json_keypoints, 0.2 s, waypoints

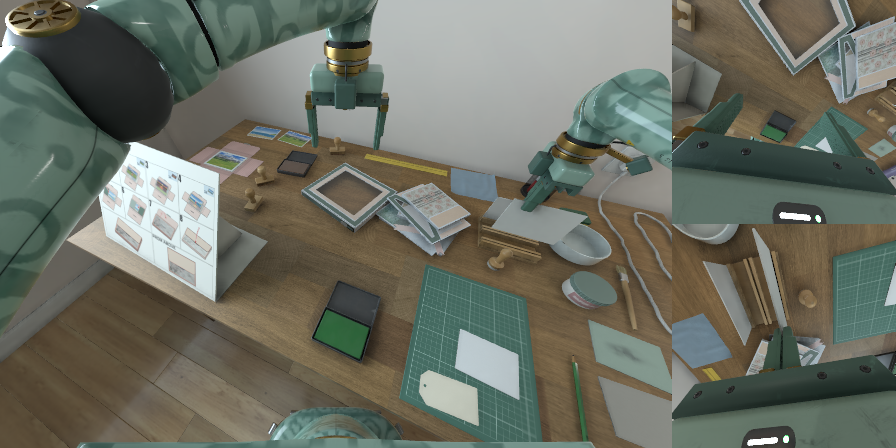R 540 -428 162, -5 2 -100, -92 39 5, 1. L 592 -19 285, 0 -1 -100, -9 -100 1, 108. Base. Head 0 50. Camera 188 0 515, 64 0 -77, 0 -100 0
{"right": {"points": [545.7, -430.0, 281.5, 549.2, -432.0, 161.1, 530.1, -423.9, 162.2]}, "left": {"points": [592.0, -18.2, 405.1, 585.8, -83.2, 285.7, 597.5, 44.5, 284.5]}, "base": [0.0, 0.0, 0.000], "head": [-0.001, 0.873]}

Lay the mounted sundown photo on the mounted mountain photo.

{"right": {"points": [536.9, -418.8, 323.1, 547.3, -416.0, 203.1, 528.5, -409.2, 203.3]}, "left": {"points": [591.9, -18.0, 405.1, 585.8, -83.0, 285.7, 597.4, 44.7, 284.5]}, "base": [0.0, -0.1, 0.000]}
